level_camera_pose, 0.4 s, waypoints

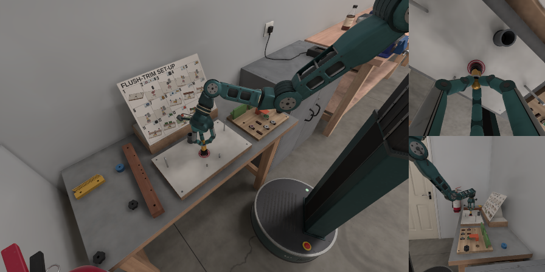R -33 612 553, 1 100 0, 69 -1 72, 11, tips 0 -14 152, 11 6 152, -13 7 152. Base. Camera 709, -3 72 69, 100 5 0
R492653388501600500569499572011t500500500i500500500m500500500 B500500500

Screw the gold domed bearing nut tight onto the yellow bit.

R492653388500600500598500521000t500513493i483490489m517490489
